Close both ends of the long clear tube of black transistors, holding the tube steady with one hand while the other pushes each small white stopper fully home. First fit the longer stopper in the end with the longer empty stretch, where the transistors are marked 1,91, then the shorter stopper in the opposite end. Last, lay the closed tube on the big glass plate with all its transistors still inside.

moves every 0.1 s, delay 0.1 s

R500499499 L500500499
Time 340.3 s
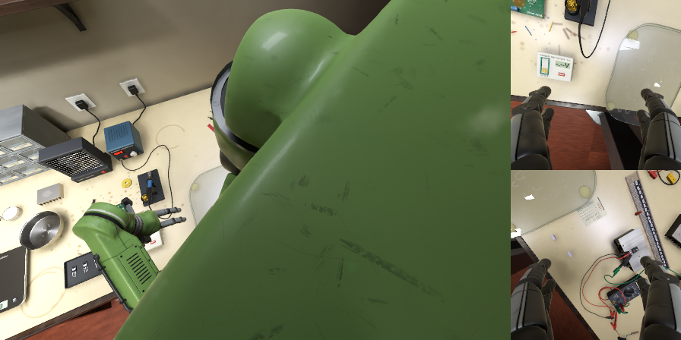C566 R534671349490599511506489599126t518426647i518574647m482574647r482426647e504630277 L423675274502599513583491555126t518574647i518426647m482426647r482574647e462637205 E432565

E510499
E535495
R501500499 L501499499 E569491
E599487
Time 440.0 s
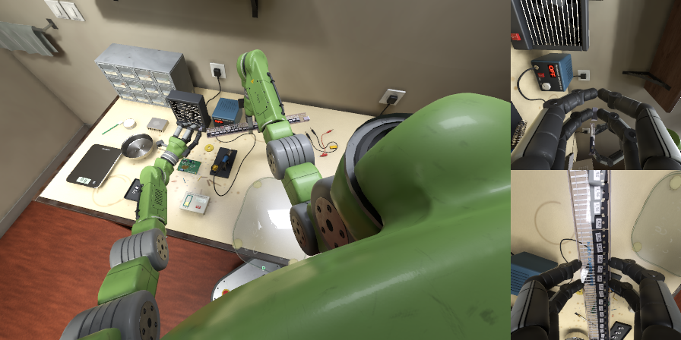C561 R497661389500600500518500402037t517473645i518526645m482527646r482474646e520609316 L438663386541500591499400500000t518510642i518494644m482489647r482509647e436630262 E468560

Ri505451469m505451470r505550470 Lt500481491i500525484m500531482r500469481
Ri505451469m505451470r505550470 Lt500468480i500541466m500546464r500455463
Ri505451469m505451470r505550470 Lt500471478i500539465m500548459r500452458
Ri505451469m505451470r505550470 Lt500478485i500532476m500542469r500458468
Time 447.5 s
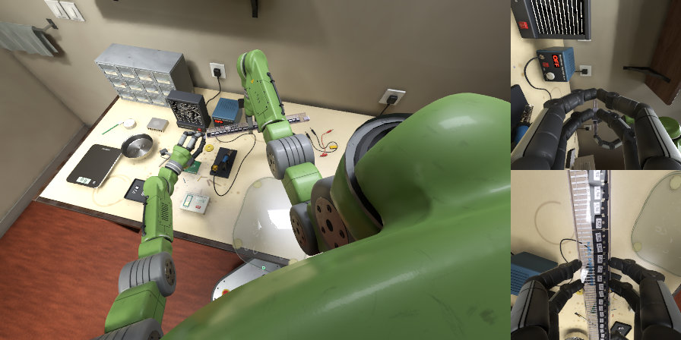C561 R497661389500600500518500402037t517473645i518526645m482527646r482473646e520609316 L443664377540500592500400500000t518506641i518496642m482490646r482508646e441636250 E468560

Ri504451468m504451470r504549470 Lt500506502i500494503m500505498
Ri504451468m504451470r504549470
Ri504451468m504451470r504549470 Lt500487494i500518490m500525487r500475486
Ri504451469m504451471r504549471 Lt500472483i500537471m500542470r500458469
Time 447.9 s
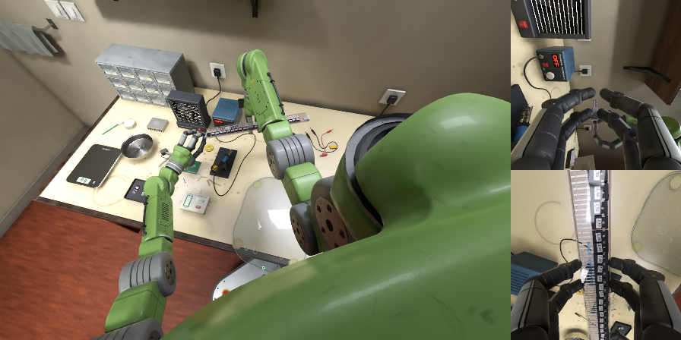C561 R497661389500600500518500402037t517473645i518526645m482527646r482473646e520609316 L443664377540500592500400500006t518513644i518491645m482488646r482509647e441636250 E468560

Ri504451469m504451471r504549471 Lt500466477i500543461m500549458r500451457
Ri504451468m504451470r504549470 Lt500475484i500534473m500544467r500457466
Ri504451468m504451470r504549470 L501499499t500482489i500526481m500537475r500463474
Ri504451468m504451470r504549470 Lt500488493i500519488m500530483r500471482
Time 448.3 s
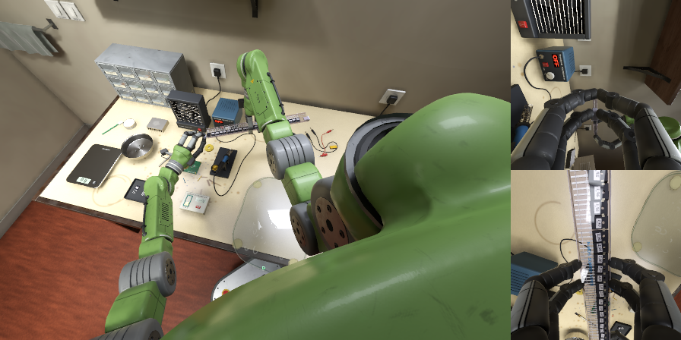C561 R497661389500600500518500402037t517473645i518526645m482527646r482473646e520609316 L443664377540500592500400500000t518506641i518497642m482490646r482508646e441636250 E468560

Rt501537482i504451469m504451471r504549471 L501499499t500495497i500510495m500522490r500479489
Ri504451469m504451471r504549471 Lt500502500i500501500m500512495r500488495
Ri504451468m504451470r504549470 Lt500507503i500494504m500505499r500496499
Ri504451468m504451470r504550470 L500499498m500505498r500495498
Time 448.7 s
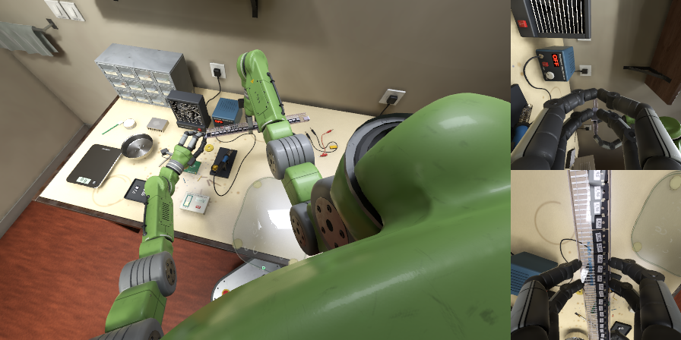C561 R497661389500600500518500402037t517473645i518526645m482527646r482473646e520609316 L444664377540501592500400500000t518508642i518496643m482489646r482508646e441636250 E468560

Ri504451468m504451470r504550470 Li500495502
Ri504451468m504451470r504550470 Lt500486493i500518489m500525487r500475486
Ri504451468m504451470r504549470 Lt500471483i500537471m500542470r500458469
Ri504451468m504451470r504549470 L501499499t500467476i500542461m500549457r500451456
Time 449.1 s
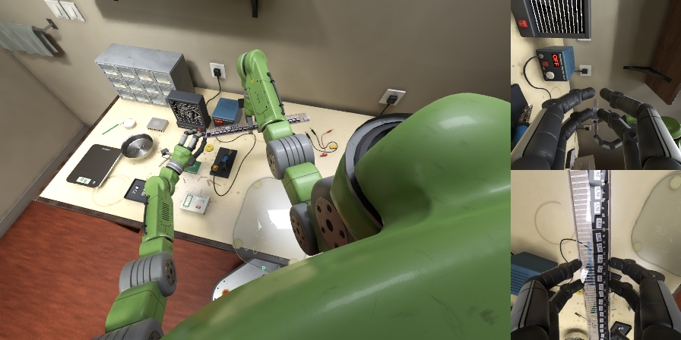C561 R497661389500600500518500402037t517473645i518526645m482527646r482473646e520609316 L444664377540500592500400500000t518510643i518494644m482489646r482509646e441636250 E468560

Ri504451468m504451470r504550470 L501498499t500474482i500535470m500546463r500455463
Ri504451468m504451470r504550470 L500497498t500480487i500529479m500540472r500461472
Ri504451468m504451470r504550470 L500497498501500499500t500487492i500521486m500532480r500468480
Ri504451468m504451470r504549470 L500498498t500493496i500513493m500524488r500476487
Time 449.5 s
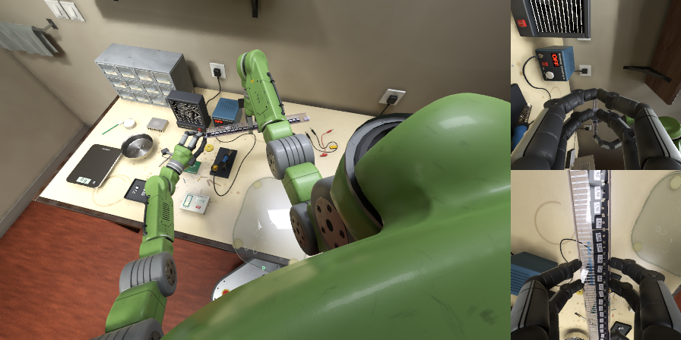C561 R497661389500600500518500402037t517473645i518526645m482527646r482473646e520609316 L444663377540500592500400500000t518506641i518496642m482490646r482508646e441636250 E468560

Ri504451468m504451470r504549470 L500498499500500498500t500500499i500504498m500515493r500485493
Ri504451468m504451470r504549470 L500498499500500497500t500506502i500494503m500505498r500495498
Ri504451468m504451470r504550470 L501500499501500495500t500506502i500493503m500505498r500496498
Ri504451468m504451470r504550470 L501502498502500493500i500494503r500495498
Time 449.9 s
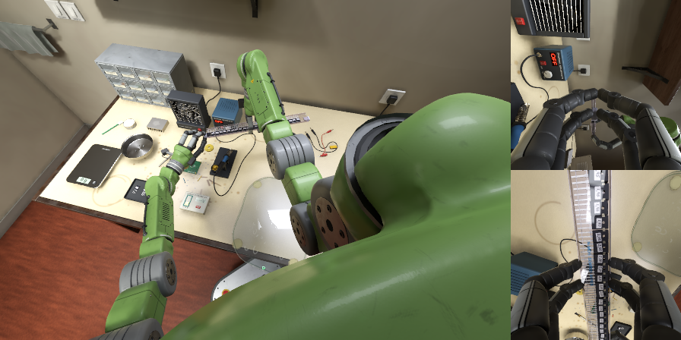C561 R497661389500600500518500402037t517473645i518526645m482527646r482473646e520609316 L444663377540499592497400500000t518509642i518495643m482489646r482508646e441636250 E468560

Ri504451468m504451470r504550470 L501502499502500492500t500492497i500511495m500519491r500481491
Ri504451468m504451470r504549470 L501503499502500491500t500475487i500533478m500538476r500463475
Ri504451468m504451470r504549470 L502502499502500493500t500466476i500544460m500550457r500451456
Ri504451468m504451470r504550470 L502502498501500495500t500473482i500536470m500546464r500455463
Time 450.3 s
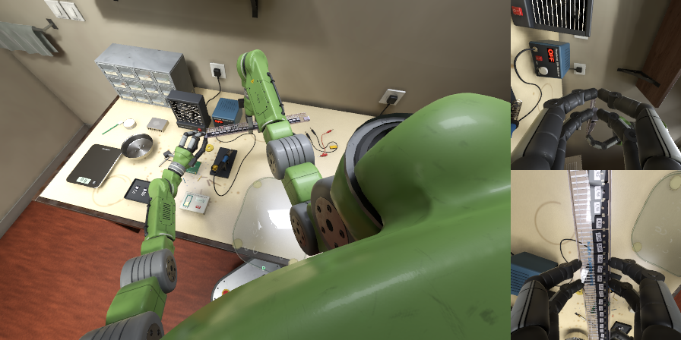C561 R497661389500600500518500402037t517473645i518526645m482527646r482473646e520609316 L444664377539492592486401497000t518507642i518497642m482489646r482508646e441637252 E468560

Ri504451468m504451470r504549470 Lt500480487i500529478m500539473r500461472
Ri504451468m504451470r504549470 L501499498500500499500t500487492i500522486m500532481r500468480
Ri504451468m504451470r504549470 Lt500493496i500513493m500524488r500476487
Ri504451468m504451470r504549470 L501499499t500500499i500504499m500515494r500485493
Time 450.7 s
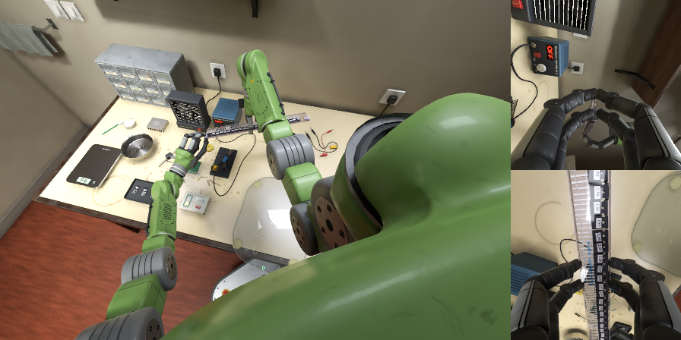C561 R497661389500600500518500402037t517473645i518526645m482527646r482473646e520609316 L445665377539489592482402496000t518506641i518496642m482490646r482508646e441637253 E468560

Ri504451468m504451470r504549470 Lt500506502i500494503m500505498r500495498
Ri504451468m504451470r504550470 Lt500506502i500493503m500504498
Ri504451468m504451470r504550470 Lm500505498r500494498
Ri504451468m504451470r504550470 Lt500490496i500514493m500521490r500479490
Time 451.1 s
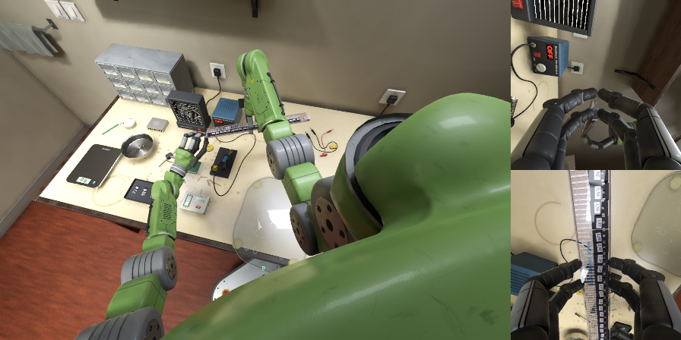C561 R497661389500600500518500402037t517473645i518526645m482527646r482473646e520609316 L445665377539489592481402497003t518511643i518493644m482489646r482510646e441637253 E468560

Ri504451468m504451470r504550470 Lt500474486i500534476m500539474r500461473
Ri504451468m504451470r504549470 Lt500466477i500544460m500549457r500451456
Ri504451468m504451470r504549470 Lt500473482i500536469m500546463r500454462
Ri504451468m504451470r504549470 Lt500480487i500530477m500539472r500460471
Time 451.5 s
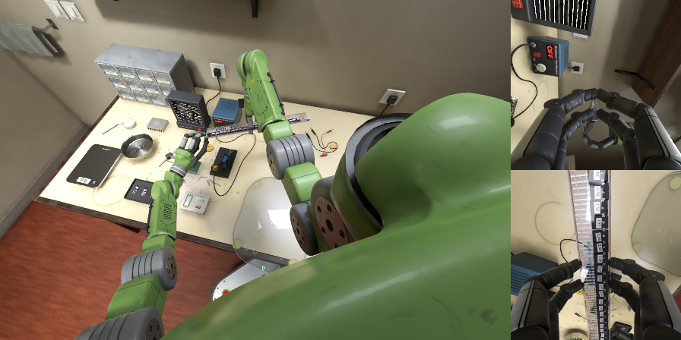C561 R497661389500600500518500402037t517473645i518526645m482527646r482473646e520609316 L445665377539489592481402497000t518506641i518496642m482491646r482508646e441637253 E468560

Ri504451468m504451470r504549470 Lt500487491i500523485m500532480r500467479
Ri504451468m504451470r504549470 Lt500493495i500514492m500524487r500475486
Ri504451468m504451470r504549470 Lt500500499i500505498m500515493r500484493
Ri504451468m504451470r504549470 Lt500506502i500495503m500506498r500493498
Ri504451468m504451470r504549470 Lt500506503i500493504m500504499r500495499
Ri504451468m504451470r504550470 Li500494503
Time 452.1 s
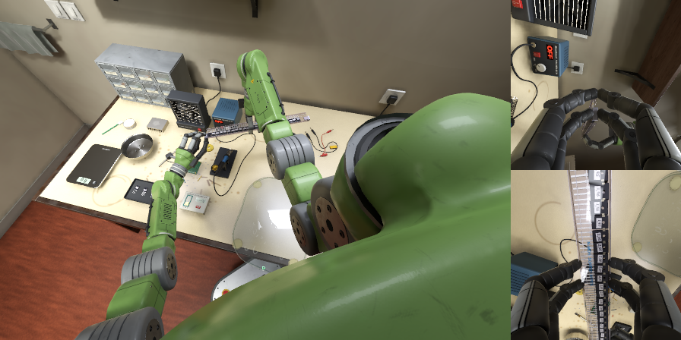C561 R497661389500600500518500402037t517473645i518526645m482527646r482473646e520609316 L445665377539489592481402497000t518509642i518496643m482489646r482509646e441637253 E468560

Ri504451468m504451470r504550470 Lt500486494i500519489m500527486r500473485
Ri504451468m504451470r504550470 Lt500471482i500538469m500543468r500457467
Ri504451468m504451470r504549470 Lt500467477i500542461m500549458r500451456
Ri504451468m504451470r504549470 Lt500476484i500533473m500543467r500457466
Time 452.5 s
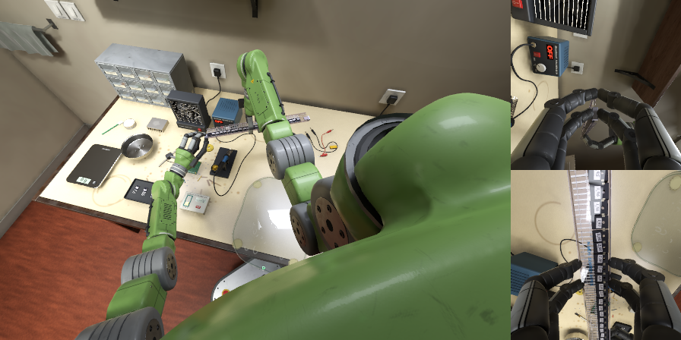C561 R497661389500600500518500402037t517473645i518526645m482527646r482473646e520609316 L445665377539489592481402497000t518507642i518497642m482490646r482509646e441637253 E468560

Ri504451468m504451470r505549470 Lt500482489i500526482m500536476r500463475
Ri504451468m504451470r505549470 Lt500489493i500518489m500528484r500471483
Ri504451468m504451470r505549470 Lt500495497i500509495m500520490r500479489
Ri504451468m505451470r505549470 Lt500502500i500500501m500511495r500488495
Ri504451468m505451470r505549470 Lt500506502i500493503m500504498r500495498
Ri504451468m505451470r505549470
Ri504451468m505451470r505549470 Li500495502m500505498
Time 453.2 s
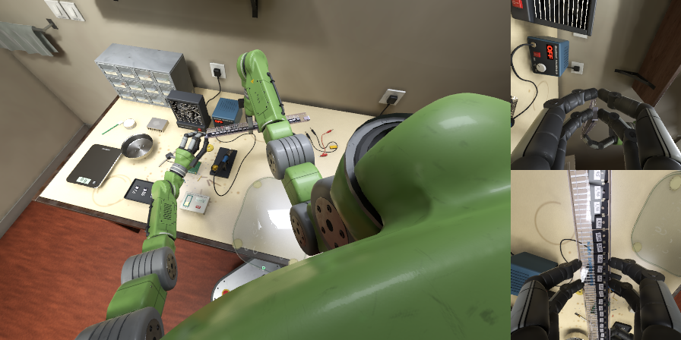C561 R497661389500600500518500402037t517473645i518526645m482527646r482473646e520609316 L445665377539490592482402497001t518511643i518493644m482489646r482509646e441637253 E468560

Ri504451468m505451470r505549470 Lt500485493i500520488m500527486r500473485
Ri504451468m505451470r505549470 Lt500471482i500539470m500543469r500457467
Ri504451468m505451470r505549470 Lt500467478i500542462m500549459r500451457
Ri504451468m505451470r505549470 Lt500475483i500535471m500544465r500455463
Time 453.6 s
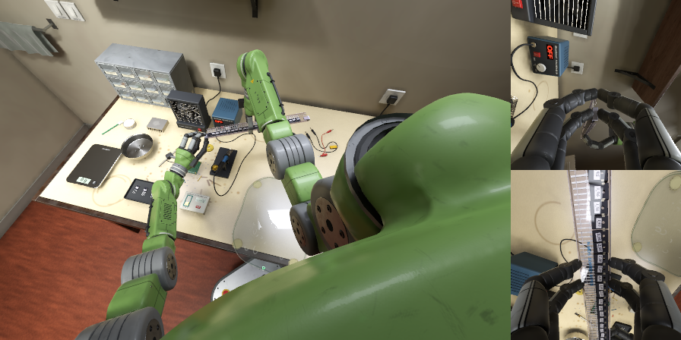C561 R497661389500600500518500402037t517473645i518526645m482527646r482473646e520609316 L445665377539490592482402497000t518507641i518497642m482490646r482509646e441637253 E468560

Ri504451468m505451470r505549470 Lt500481488i500528480m500538474r500461473
Ri504451468m505451470r505549470 Lt500488493i500521487m500531482r500468481
Ri504451468m505451470r505549470 Lt500494497i500512494m500522489r500476488
Ri504451468m505451470r505549470 Lt500501500i500503500m500513495r500485494
Ri504451468m505451470r505549470 Lt500507503i500493504m500504499r500495499
Ri504451468m505451470r505549470 Lt500506502r500494498
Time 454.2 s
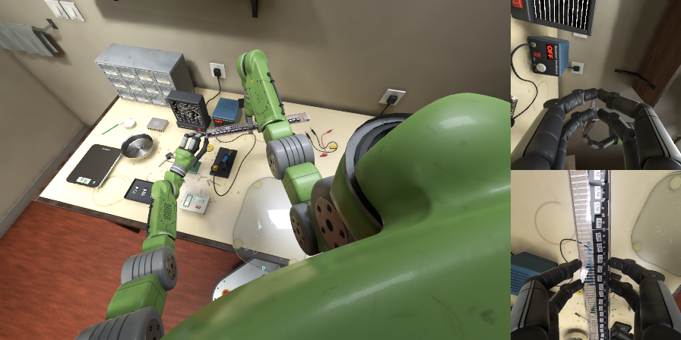C561 R497661389500600500518500402037t517473645i518526645m482527646r482473646e520609316 L445665377539490592482402497000t518507642i518496643m482490646r482509647e441637253 E468560

Ri504451468m505451470r505550470 Lt500501500i500499500m500509496r500489495
Ri504451468m505451470r505550470 Lt500483490i500524484m500530482r500469481
Ri504451468m505451470r505549470 Lt500469480i500541466m500545465r500454463
Ri504451468m505451470r505549470 Lt500471479i500538465m500548459r500452458
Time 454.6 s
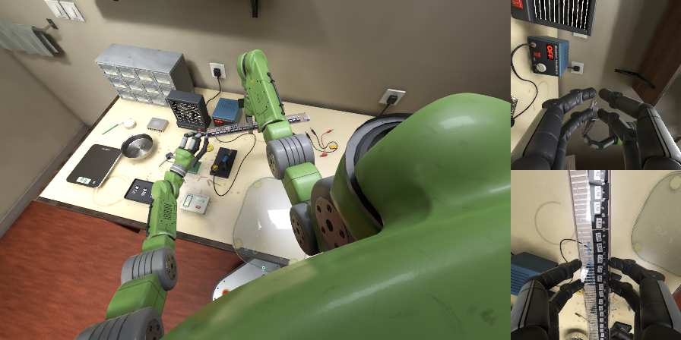C561 R497661389500600500518500402037t517473645i518526645m482527646r482473646e520609316 L445665377539490592482402497000t518508642i518496643m482490646r482509646e441637253 E468560

Ri504451468m505451470r505549470 Lt500478486i500530476m500542469r500458468
Ri504451468m505451470r505549470 Lt500485491i500523484m500535478r500465477
Ri504451468m505451470r505549470 Lt500492495i500515491m500527485r500472484
Ri504451468m505451470r505549470 Lt500498499i500507497m500518492r500481491
Ri504451468m505451470r505549470 Lt500504502i500498502m500509497r500490496
Ri504451468m505451470r505549470 Lt500506503i500493504m500504499r500495498
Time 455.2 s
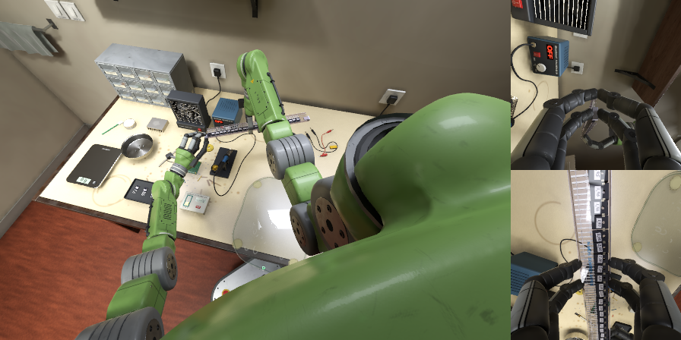C561 R497661389500600500518500402037t517473645i518526645m482527646r482473646e520609316 L445665377539490592482402497000t518508641i518496642m482490646r482509646e441637253 E468560

Ri504451468m505451470r505550470 Lm500505498
Ri504451468m505451470r505550470 Lt500491497i500512494m500521490r500479490
Ri504451468m505451470r505549470 Lt500475486i500533476m500539474r500461473
Ri504451468m505451470r505549470 Lt500466476i500543460m500549457r500451456
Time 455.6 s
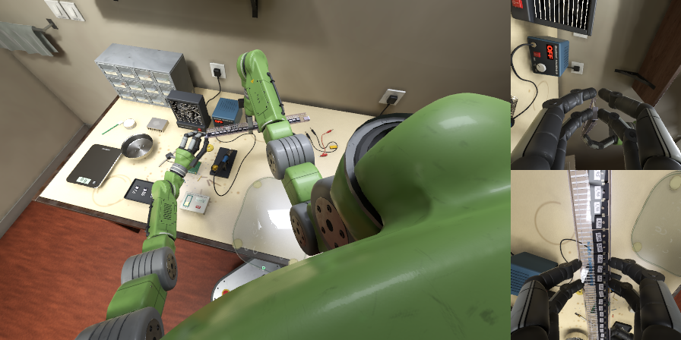C561 R497661389500600500518500402037t517473645i518526645m482527646r482473646e520609316 L445665377539490592482402497000t518508642i518496643m482490646r482509647e441637253 E468560

Ri504451468m505451470r505549470 Lt500472480i500537467m500547461r500453460
Ri504451468m505451470r505549470 L499498498500500502500t500479485i500531476m500541470r500459469
Ri504451468m505451470r505549470 L498498498499500505500t500485490i500523484m500534478r500465477
Ri504451468m505451470r505549470 L498497499498500510500t500492495i500515491m500526486r500473485
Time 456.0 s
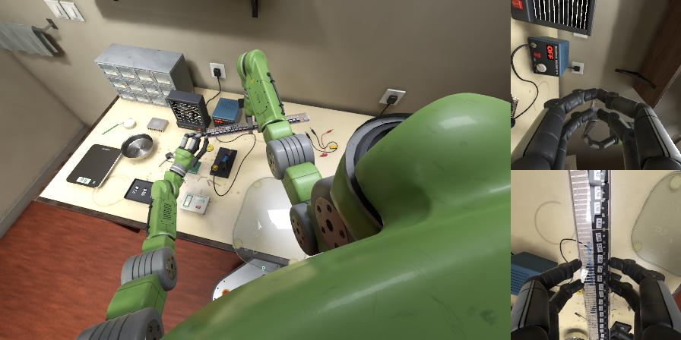C561 R497661389500600500518500402037t517473645i518526645m482527646r482473646e520609316 L445665377539490592483401497000t518506641i518497642m482490646r482508646e441637253 E468560

Ri504451468m505451470r505549470 L498496499498500514500t500498498i500506497m500518492r500482491
Ri505451468m505451470r505549470 L499495499498500516500t500505502i500497502m500508497r500491497
Ri505451468m505451470r505549470 L500496498497500516500t500506502i500493503m500504498r500495498
Ri505451468m505451470r505549470 L501496499498500510500t500505502i500494503m500505498
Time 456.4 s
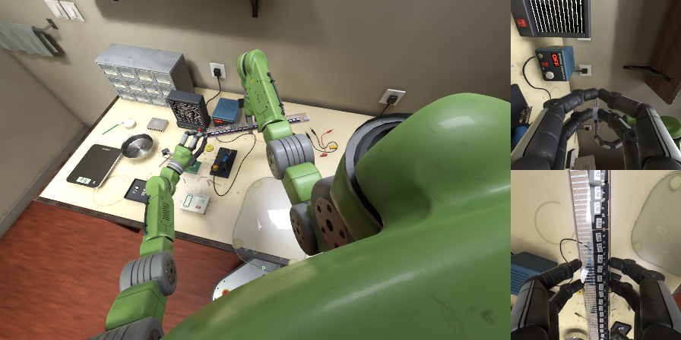C561 R497661389500600500518500402037t517473645i518526645m482527646r482473646e520609316 L444664377540502592503400500000t518510642i518495643m482489647r482509647e441636251 E468560

Ri505451468m505451470r505549470 L501498499499500504500t500489495i500514492m500523488r500477487
Ri505451468m505451470r505549470 L501499499t500473485i500535475m500541472r500460471
Ri505451468m505451470r505549470 L502499499t500466477i500543461m500549457r500451456
Ri505451468m505451470r505549470 Lt500475483i500534472m500544465r500456465
